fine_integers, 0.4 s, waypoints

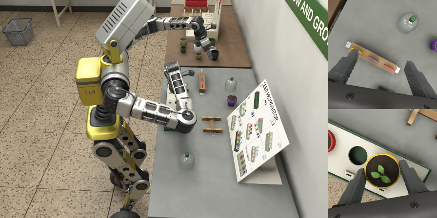R 367 0 138, 24 12 -96, 46 -89 0, 57. L 566 280 224, 37 4 -93, 10 -100 0, 80. Base. Camera 151 -1131 1065, 8 75 -66, 99 -12 -2
36680,-9,13776,-29698,-7179,-4039,5680,56640,28046,22432,-30611,-1482,-5963,7957,0,0,0

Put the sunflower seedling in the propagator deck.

36555,6625,11946,-29431,-7724,-4050,5383,56655,28047,22422,-30619,-1480,-5964,7957,0,0,3
